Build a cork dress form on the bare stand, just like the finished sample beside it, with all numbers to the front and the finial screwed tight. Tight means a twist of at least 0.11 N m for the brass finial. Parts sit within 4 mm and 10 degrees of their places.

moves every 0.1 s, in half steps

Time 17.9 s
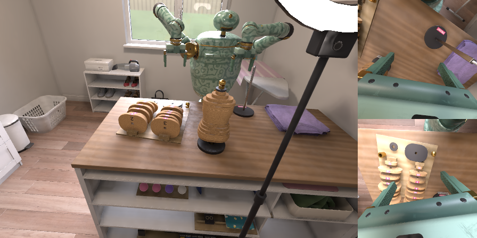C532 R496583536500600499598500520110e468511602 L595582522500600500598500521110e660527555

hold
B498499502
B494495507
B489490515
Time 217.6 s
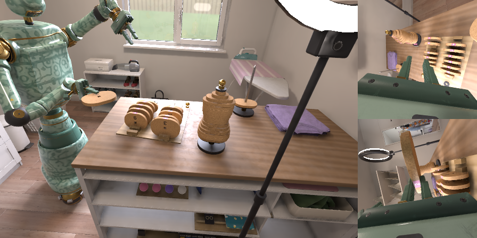C532 R398606471588500453500600500016e319618431 L446542495559570459432570523029e380518579

B497532483
B496537481
B496541479
B496545476
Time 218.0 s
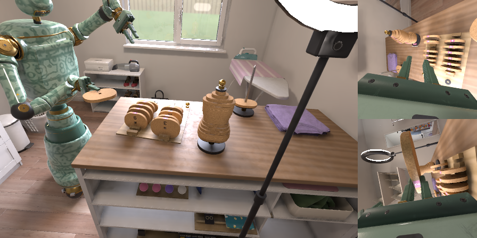C532 R396606480585500447500600500016e316618445 L446542502556570456434570527029e384518589

B496549475
B496553473
B496556472
B496559470
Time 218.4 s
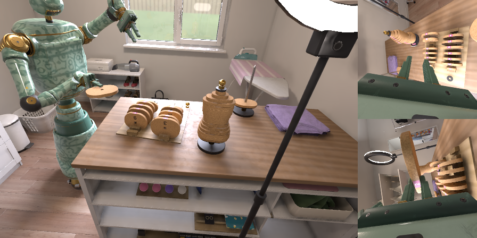C532 R396606494581500441500600500016e312618465 L447542512552570452436570532029e392518603

B496559469
B495561468
B495562468
B495563468
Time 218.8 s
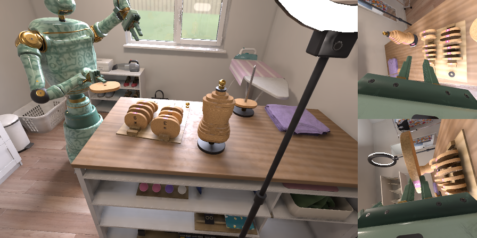C532 R396606510575500433500600500016e310618488 L448542522548570447440570538029e402518618

B495563468
B495563468
B496561468
B496559470
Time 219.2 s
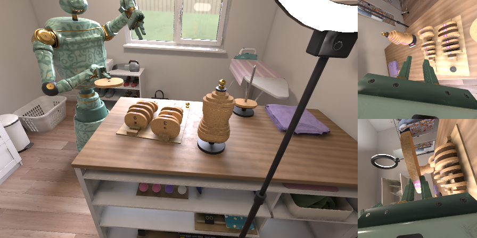C532 R397606525568500427500600500016e310618512 L451542533542570442444570544029e414518633

B496557471
B496554472
B496552474
B496548476
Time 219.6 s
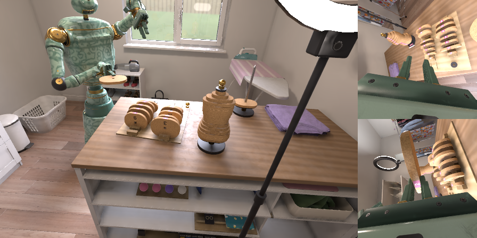C532 R400606539562500421500600500016e312618533 L454542542538570439447570548029e426518645

B496543478
B496539479
B497535481
B497530485
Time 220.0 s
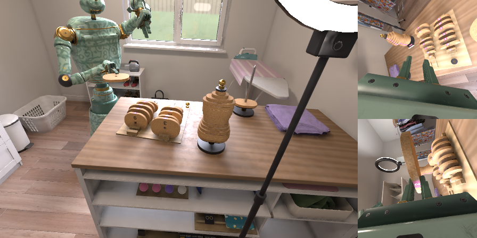C532 R403606548557500418500600500016e314618548 L456542548534570437450570551029e435518652

B498525488
B498520490
B499514493
B499508496
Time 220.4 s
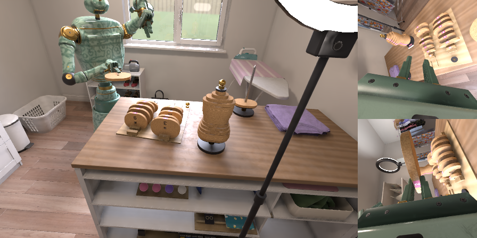C532 R404606552555500416500600500016e316618556 L458542551532570436451570552029e440518657

hold
B501501499
B502502500
B503503500
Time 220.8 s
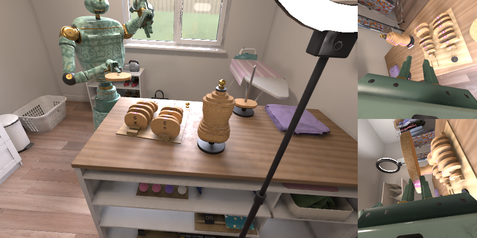C532 R405606552555500416500600500016e317618557 L459542551532570436452570552029e441518657

B505504499
B506505499
B507507499
B509508499
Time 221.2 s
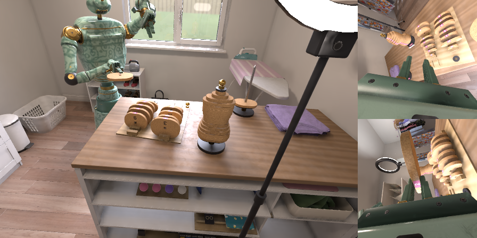C532 R408606552554500416500600500016e320618557 L462542550532570436452570553029e445518657

B510509499
B511510499
B512512498
B514513498
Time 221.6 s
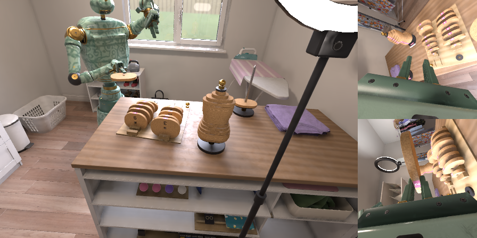C532 R414606552554500416500600500016e326618557 L468542550532570436452570553029e451518657

B515514498
B515515498
B516516497
B518516497
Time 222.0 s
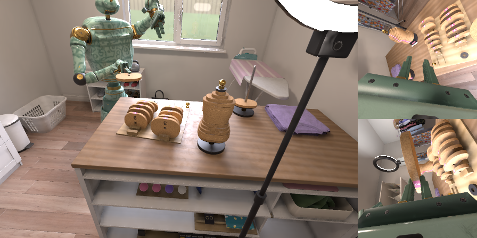C532 R423606552553500415500600500016e334618558 L477542550531570436452570553029e460518656

B519518497
B520519497
B521520497
B522521497
